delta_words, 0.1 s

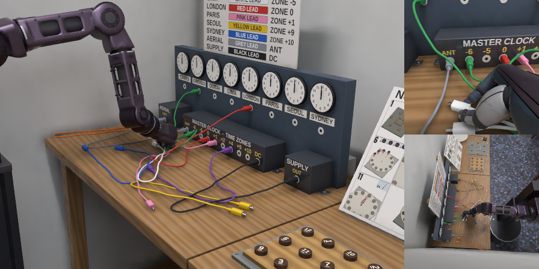R -114 480 1412, -12 76 64, 98 0 18, 3, tips 13 25 105, 14 46 106, 6 36 61, -8 34 55, -18 33 50. Base. Camera 492, 0 31 95, 100 0 0

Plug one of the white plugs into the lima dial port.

R right 1 up 6 near 4 cw 1 close 3t501519494i503483493m500500497r500500498l501500499 B500500500
